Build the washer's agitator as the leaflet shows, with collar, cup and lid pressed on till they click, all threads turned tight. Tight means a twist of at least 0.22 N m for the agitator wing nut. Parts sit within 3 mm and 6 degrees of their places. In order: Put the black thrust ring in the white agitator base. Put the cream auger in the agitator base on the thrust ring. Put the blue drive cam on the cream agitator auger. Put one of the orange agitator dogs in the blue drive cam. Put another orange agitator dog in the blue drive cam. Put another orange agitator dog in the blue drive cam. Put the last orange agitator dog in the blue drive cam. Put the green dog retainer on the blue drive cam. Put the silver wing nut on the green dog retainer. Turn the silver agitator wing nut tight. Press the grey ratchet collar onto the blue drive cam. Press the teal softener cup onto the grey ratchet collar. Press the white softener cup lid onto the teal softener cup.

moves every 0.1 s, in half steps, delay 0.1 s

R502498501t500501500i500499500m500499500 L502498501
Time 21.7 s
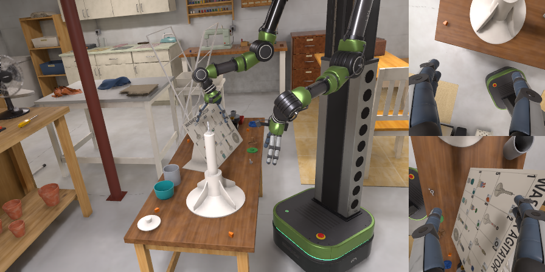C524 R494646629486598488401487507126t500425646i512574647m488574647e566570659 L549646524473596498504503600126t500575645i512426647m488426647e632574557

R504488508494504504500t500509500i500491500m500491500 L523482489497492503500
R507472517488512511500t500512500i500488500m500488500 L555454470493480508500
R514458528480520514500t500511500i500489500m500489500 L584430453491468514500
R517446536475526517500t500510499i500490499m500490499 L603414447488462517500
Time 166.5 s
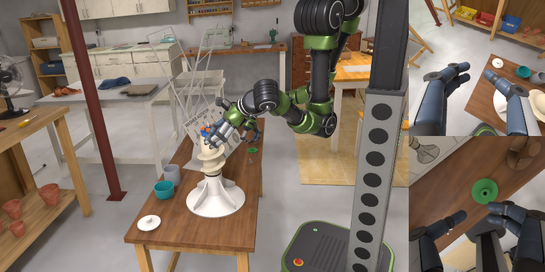C524 R547698654501600499580500560032t500475629i512524631m488524631e628612619 L493607478425564483481504598024t500521646i512480646m488481646e594616517

hold
hold
hold
hold
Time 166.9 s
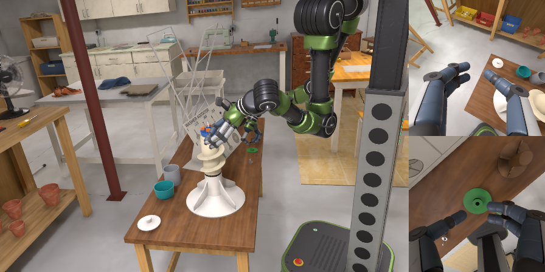C524 R548701659500600499582500557032t500475629i512524631m488524631e626611622 L493607478425564483481504598024t500521646i512480646m488481646e594616517

hold
hold
R501498498
R499498497
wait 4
R504528499
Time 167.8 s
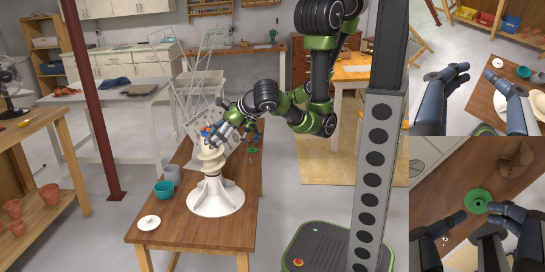C524 R548701658500600500582500557032t500475629i512524631m488524631e626611622 L493607478425564483481504598024t500521646i512480646m488481646e594616517

R506552502
R506562502
R504550501
R504530501
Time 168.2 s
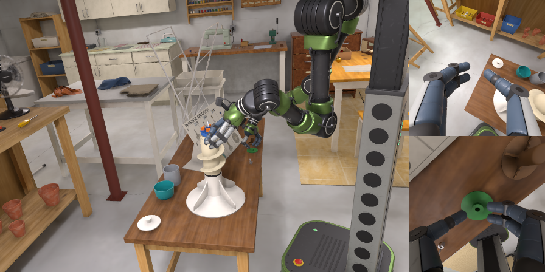C524 R548708659500600499582500557032t500475629i512524631m488524631e623610624 L493607478425564483481504598024t500521646i512480646m488481646e594616517

hold
R503504499
hold
hold
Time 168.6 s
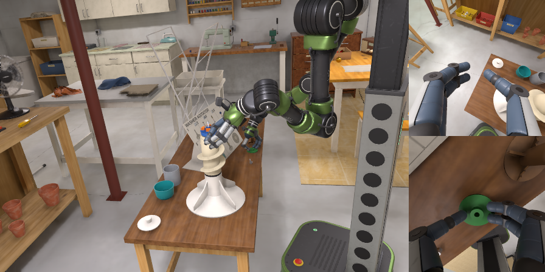C524 R548711659500600500582500557031t500475629i512524631m488524631e621609626 L493607478425564483481504598024t500521646i512480646m488481646e594616517

Rt500499501
Rt500503501i500496500m500496500
Rt500504501i500495500m500495500
Rt500505500i500495500m500495500
Rt500505500i500495500m500495500
Rt500505500i500495500m500495500
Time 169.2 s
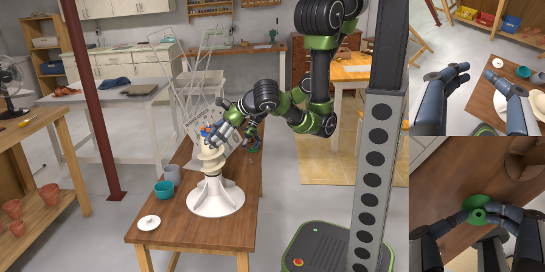C524 R548711659500600500582501557024t500479629i512520631m488520631e621609626 L493607478425564483481504598024t500521646i512480646m488481646e594616517

Rt500505500i500495500m500499500
Rt500505500i500495500
Rt500505501i500495500m500501500
Ri500499500
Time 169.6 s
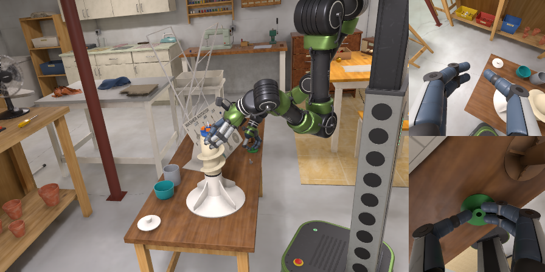C524 R548711659500600499582501557015t500484629i512515631m488518631e621609626 L493607478425564483481504598024t500521646i512480646m488481646e594616517

Rt500500499i500499499m500497499
Rt500501498i500497498m500495498
Rt500502498
Rt500503498
